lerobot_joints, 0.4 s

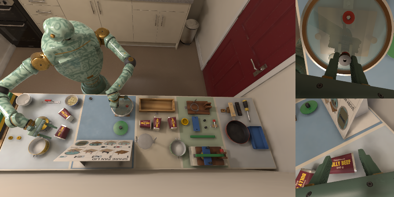R joints 28 80 -16 104 -96 65 -47, 519 -402 141, 54 45 -71, 65 -76 1, 60. L joints 90 17 -82 78 118 -114 -34, 547 67 76, 1 0 -100, 74 -67 0, 25. Torso joints 296. Base. Camera 1009 -11 1139, -32 27 -91, 55 83 5
{"right_j1.pos": 28.1, "right_j2.pos": 79.9, "right_j3.pos": -15.9, "right_j4.pos": 103.6, "right_j5.pos": -95.9, "right_j6.pos": 64.6, "right_j7.pos": -47.4, "right_grip.pos": 54, "left_j1.pos": 89.9, "left_j2.pos": 16.9, "left_j3.pos": -81.8, "left_j4.pos": 78.5, "left_j5.pos": 118.0, "left_j6.pos": -114.3, "left_j7.pos": -34.0, "left_grip.pos": 23, "t1.pos": 296.4, "forward.pos": 0.0, "left.pos": 0.0, "turn_left.pos": 0.0}

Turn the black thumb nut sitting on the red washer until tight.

{"right_j1.pos": 28.2, "right_j2.pos": 79.8, "right_j3.pos": -16.0, "right_j4.pos": 103.6, "right_j5.pos": -96.0, "right_j6.pos": 64.7, "right_j7.pos": -47.3, "right_grip.pos": 54, "left_j1.pos": 84.8, "left_j2.pos": 15.7, "left_j3.pos": -73.9, "left_j4.pos": 78.0, "left_j5.pos": 116.3, "left_j6.pos": -122.1, "left_j7.pos": -83.2, "left_grip.pos": 17, "t1.pos": 296.4, "forward.pos": 0.1, "left.pos": 0.0, "turn_left.pos": 0.0}
